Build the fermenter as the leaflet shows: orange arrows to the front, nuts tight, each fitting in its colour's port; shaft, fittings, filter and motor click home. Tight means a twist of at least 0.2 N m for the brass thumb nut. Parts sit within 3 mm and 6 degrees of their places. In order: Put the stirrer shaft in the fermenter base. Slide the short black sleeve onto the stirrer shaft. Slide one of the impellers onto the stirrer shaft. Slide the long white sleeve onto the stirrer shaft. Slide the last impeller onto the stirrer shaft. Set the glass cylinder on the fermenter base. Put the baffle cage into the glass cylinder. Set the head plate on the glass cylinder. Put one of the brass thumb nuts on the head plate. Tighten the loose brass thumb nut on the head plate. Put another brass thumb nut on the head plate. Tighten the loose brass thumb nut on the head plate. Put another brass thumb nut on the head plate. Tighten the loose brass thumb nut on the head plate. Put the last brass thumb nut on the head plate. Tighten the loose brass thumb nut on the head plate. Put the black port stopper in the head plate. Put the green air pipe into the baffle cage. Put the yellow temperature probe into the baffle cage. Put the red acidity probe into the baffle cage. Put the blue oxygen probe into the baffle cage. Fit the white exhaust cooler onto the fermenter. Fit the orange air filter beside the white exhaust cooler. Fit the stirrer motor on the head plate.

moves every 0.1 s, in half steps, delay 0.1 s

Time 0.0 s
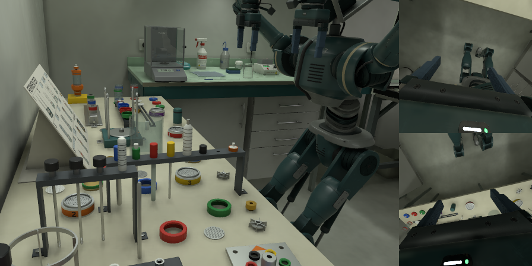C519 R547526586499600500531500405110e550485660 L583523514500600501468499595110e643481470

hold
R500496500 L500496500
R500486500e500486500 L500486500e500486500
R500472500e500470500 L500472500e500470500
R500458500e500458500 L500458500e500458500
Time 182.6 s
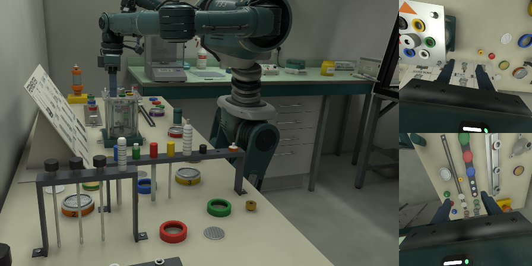C519 R423533641500600500405500469070e476500690 L434564513500600499536500407050e490506462

L500560428500440500500
L501576436500444500500
L500590456500462500500
L501598478502480501500
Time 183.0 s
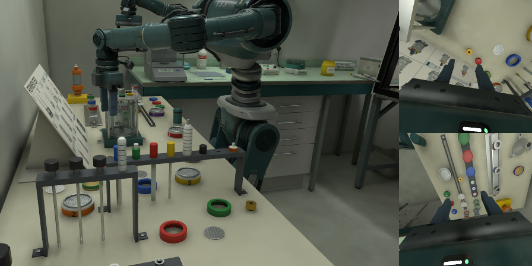C519 R423533641500600500405500469070e476500690 L435578498500600499572499430050e496513458

L500592493500492500500
L499578497
L500558500
L500542500
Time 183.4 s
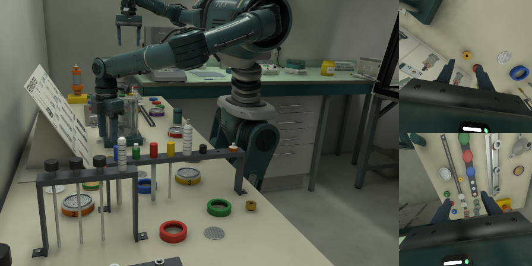C519 R423533641500600500405500469070e476500690 L435597496501600499576499435050e496521460

L499522502
hold
hold
hold
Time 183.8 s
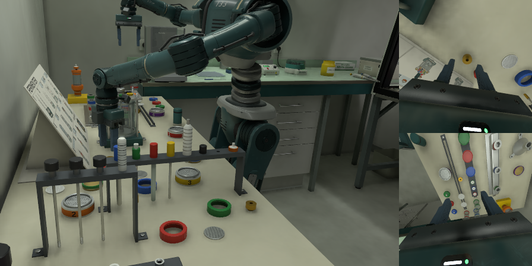C519 R423533641500600500405500469070e476500690 L435601496500600499576499434050e495523461

hold
hold
hold
L500498500
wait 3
L502516497502500501500
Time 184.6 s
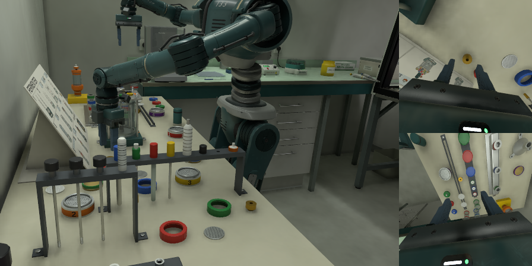C519 R423533641500600500405500469070e476500690 L435601497500600499576499434050e495522461

L505532496
L506540497
L504536498
L503530499
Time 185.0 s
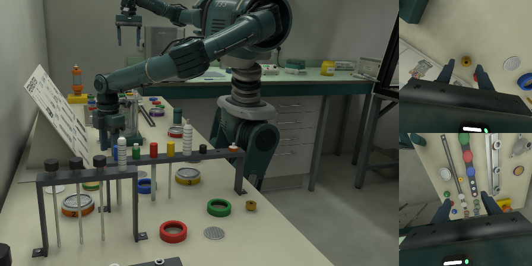C519 R423533641500600500405500469070e476500690 L436607496500600500576500434050e496526462

L500522500
L500512500
L500504500
hold
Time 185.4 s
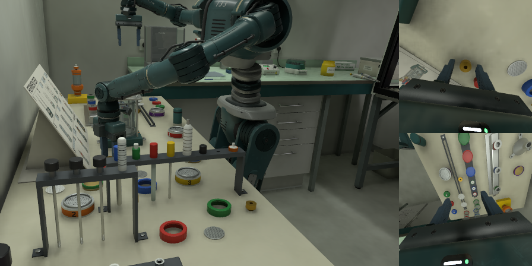C519 R423533641500600500405500469070e476500690 L436611496500600500576500434050e496527462

L500500500
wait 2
L500500500500500500460
L500500500500500500460
L500500500500500500460
L500500500500500500460
hold
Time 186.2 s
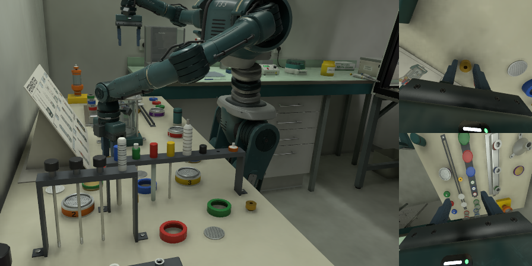C519 R423533641500600500405500469070e476500690 L436611496500600500576500434027e496527462

hold
hold
hold
L500468500
L500434500
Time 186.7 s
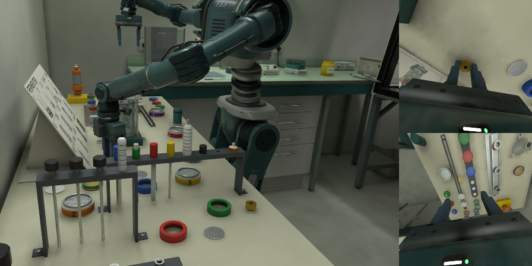C519 R423533641500600500405500469070e476500690 L436610496500600500576500434025e496526462

L498404499
L501392498e502442476
L501386505
L503388515500502500500
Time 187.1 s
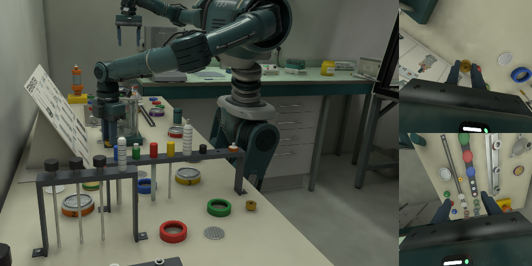C519 R423533641500600500405500469070e476499690 L436590496499600500576500435025e497515457

L503396534500504500500
L504406553500506500500
L506422577500508500500
L508436593500510500500
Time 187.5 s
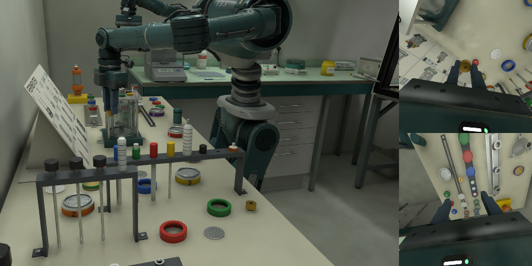C519 R423533641500600500405500469070e476499690 L436568504499600500573501432025e494507459

L508450602500510500500
L508462606501510498500
L508466609501512498500
L508466609500512500500
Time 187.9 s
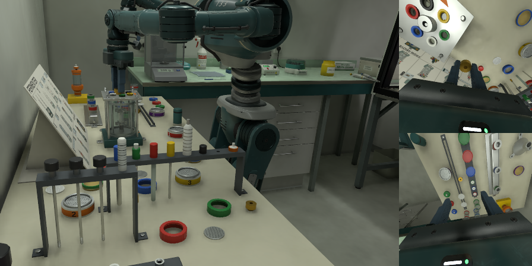C519 R423533641500600500405500469070e476499690 L438558526500600500568500427025e484503470

L508466609500510500500
L509466607500510500500
L509468600500510500500
L506472589502510501500
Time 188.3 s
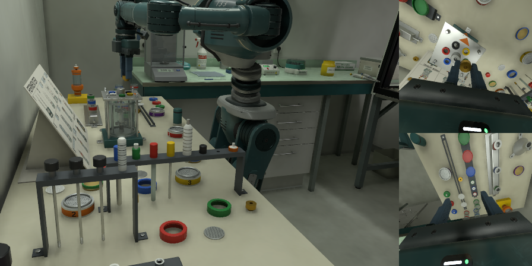C519 R423533641500600500405500469070e476499690 L440551549500600500562500421025e476499487

L505486568502508501500
L504502549
L501518526500502500500
L501528510
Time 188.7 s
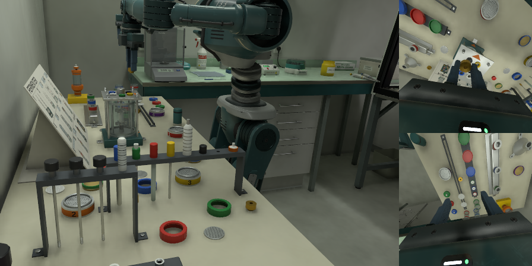C519 R423533641500600500405500469070e476499690 L440549563500600500558501419025e473499496

L500522500
hold
hold
hold
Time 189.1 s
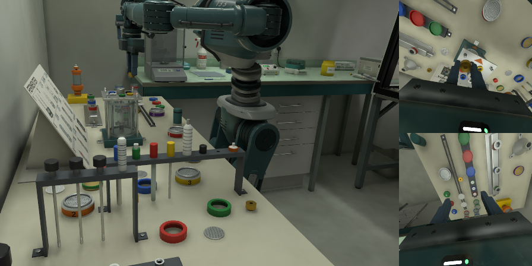C519 R423533641500600500405500469070e476499690 L440553563500600500558500418025e473501496

hold
L500522500
L501544503
L501550503
L501540503
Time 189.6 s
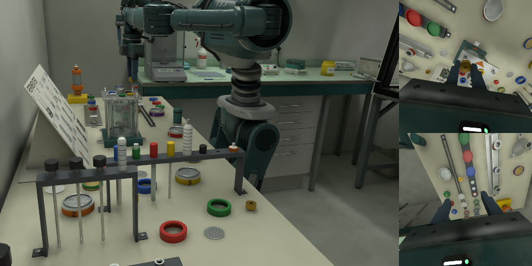C519 R423533641500600500405500469070e476499690 L440560563500600500558500418025e473504496

L502532501
L502526501
L500516500
hold
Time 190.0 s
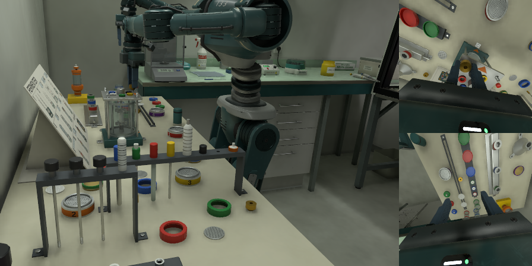C519 R423533641500600500405500469070e476499690 L441565564500600500558500418025e473507497

hold
L501504498498544499500
L501504498498588499500
L501504498498606499500
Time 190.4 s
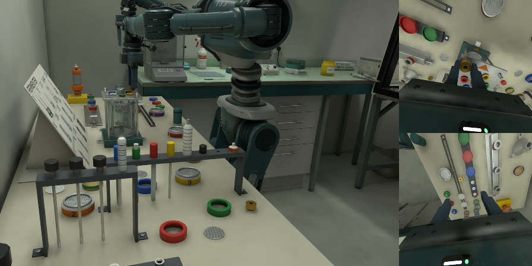C519 R423533641500600500405500469070e476499690 L441565564500600500531500405025e473506497

L501504498498608499500
L501504498498608499500
L501504498498608499500
L500504500497608501500
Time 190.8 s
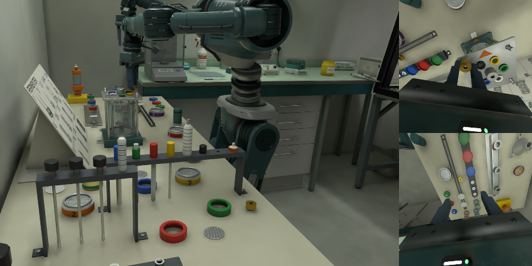C519 R423533641500600500405500469070e476499690 L441565564500600501456501410025e473505496

L500504500497608501500
L502504501498608499500
L503504499498608499500
L503504499500610500500
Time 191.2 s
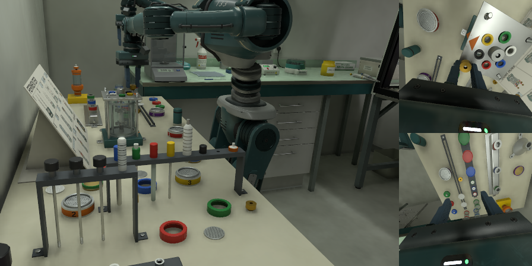C519 R423533641500600500405500469070e476499690 L440565564500600500406500467025e473505497

L503504499500610500500
L503504499499608502500
L503504499499608502500
L503504499498608499500
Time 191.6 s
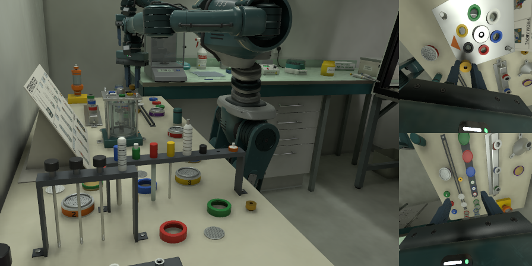C519 R423533641500600500405500469070e476499690 L440565564500600500410499543025e473504497

L503504499498608499500
L503504499498608499500
L503504499498610499500
L503504499498610499500
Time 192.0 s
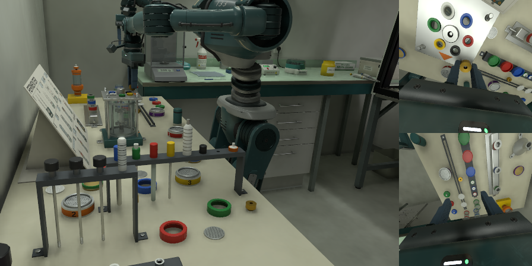C519 R423533641500600500405500469070e476499690 L440565564500600501466499594025e473503497

L503504499498608499500
L503504499498608499500
L503504499497608501500
L503504499497608501500
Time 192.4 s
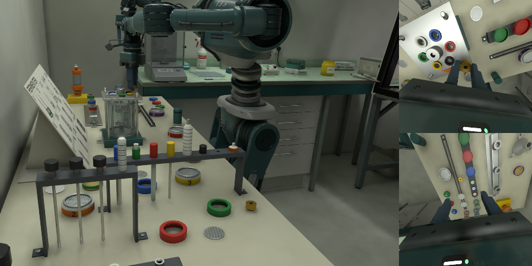C519 R423533641500600500405500469070e476499690 L440565564500600501542499591025e473503497

L503504499497602501500
L503504499498566499500
L503504499498526499500
hold
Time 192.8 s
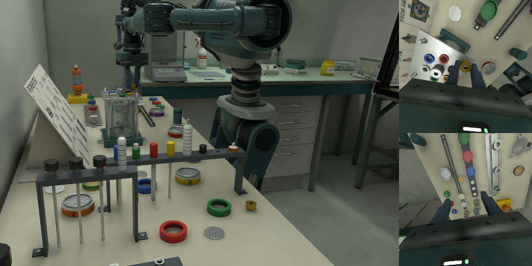C519 R423533641500600500405500469070e476499690 L440565564500600501579500561025e473503497

hold
L503504499498502499510
L503504499498502499509
L501504498
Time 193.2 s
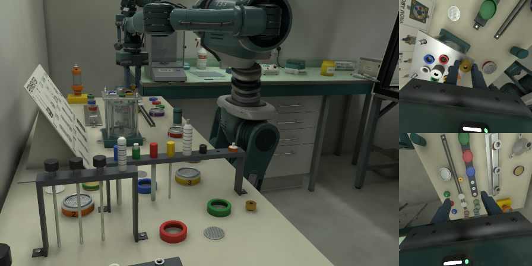C519 R423533641500600500405500469070e476499690 L441566564500600500580500560034e473503497

hold
L500500500500476500500
L500498500500434500500
L500498500500404500500
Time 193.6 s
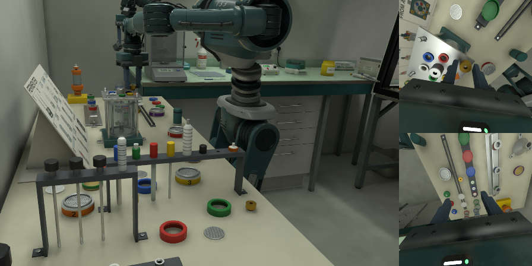C519 R423533641500600500405500469070e476499690 L441566563500600500565500576034e473503497

L500500500500394500500
L500500500500392500500
L500500500500392500500
L500500500502392501500
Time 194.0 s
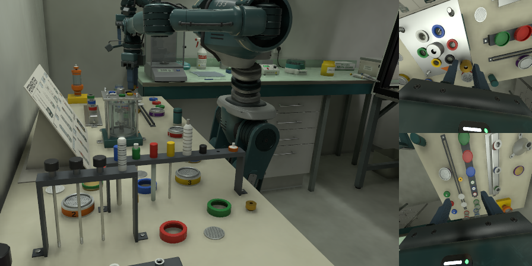C519 R423533641500600500405500469070e476499690 L441566563500600500493500600034e473503497

L500500500502392501500
L500500500500392500500
L500500500500392500500
L500500500500392500500
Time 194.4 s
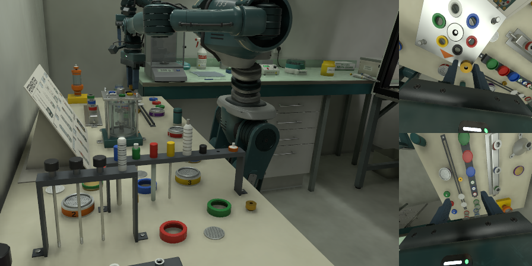C519 R423533641500600500405500469070e476499690 L441566563500600500424500566034e473504497

L498500499500392500500
L498500499500392500500
L499500502502392501500
L499500502502392501500
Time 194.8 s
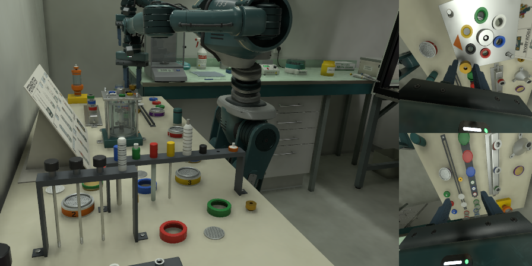C519 R423533641500600500405500469070e476499690 L440566563500600500400500493034e473504497

L500500500500392500500
L500500500500392500500
L500500500500392500500
L500500500502392501500
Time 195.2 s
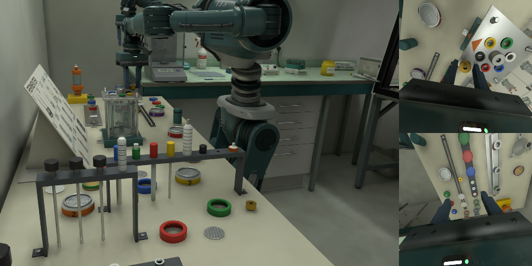C519 R423533641500600500405500469070e476499690 L440566563500600500435500424034e473505497

L500500500502392501500
L500500500500394500500
L500500500501394498500
L500500500500392500500
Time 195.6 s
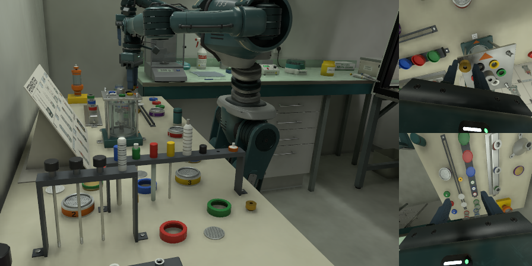C519 R423533641500600500405500469070e476499690 L440566564500600500507500400034e473505497

L500500500500392500500
L500500500500392500500
L500500500500392500500
L500500500500392500500
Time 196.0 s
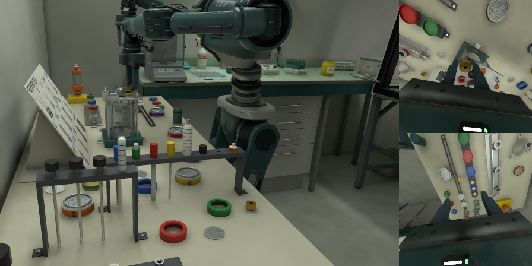C519 R423533641500600500405500469070e476499690 L440566563500600500575500434034e473506497

L499500502502392501500
L499500502502416501500
L500500500500458500500
hold
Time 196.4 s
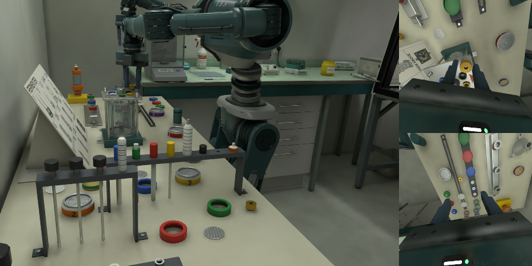C519 R423533641500600500405500469070e476499690 L440566564500600500599500486034e473507497

hold
L500500500500500500466
hold
hold
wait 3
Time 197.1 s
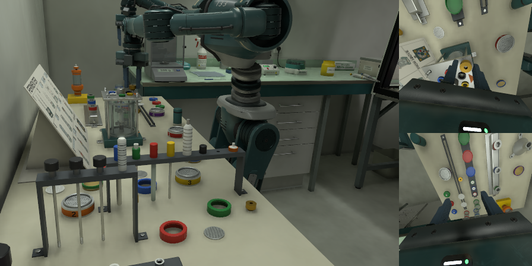C519 R423533641500600500405500469070e476499690 L440566564500600500599500487031e473507497

hold
hold
L498500499500508500500
L498500499500544500500
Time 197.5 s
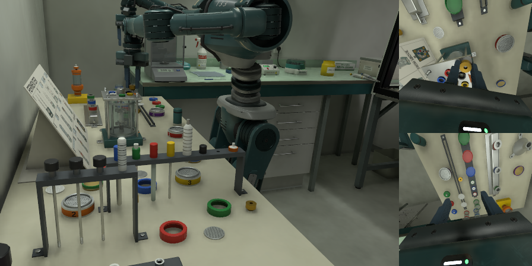C519 R423533641500600500405500469070e476499690 L440566564500600500599500486026e473507497

L498500499500582500500
L498500499500602500500
L500500500500608500500
L500500500500608500500
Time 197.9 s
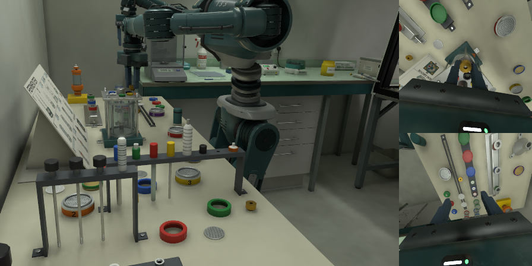C519 R423533641500600500405500469070e476499690 L440566564500600500575500434026e473506497

L500500500498608499500
L500500500497608501500
L500502500499608502500
L500502500498608499500
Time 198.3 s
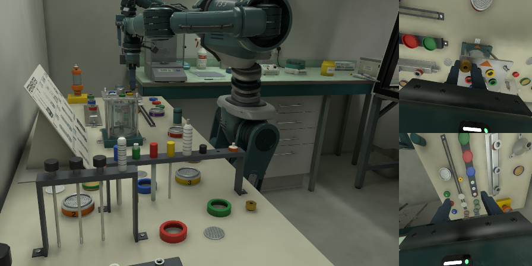C519 R423533641500600500405500469070e476499690 L440566564500600500506500400026e473505497

L498502499498608499500
L498502499499608502500
L498502499499608502500
L498502499499608502500
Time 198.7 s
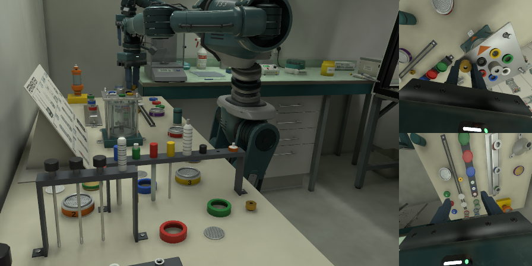C519 R424533641500600500405500469070e476499690 L440566564500600501433500425026e473504497

L498502499499608502500
L498502499497608501500
L498502499499608502500
L498502499499608502500
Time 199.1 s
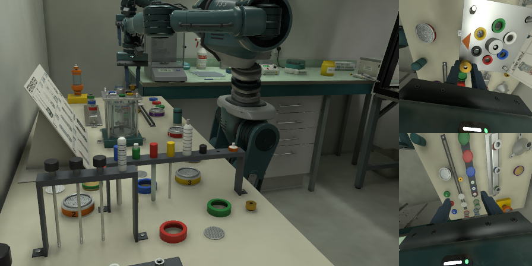C519 R424533641500600500405500469070e476499690 L440566564501600500400501494026e473504497

L498502499499606502500
L498502499499608502500
L498502499499608502500
L498502499499608502500
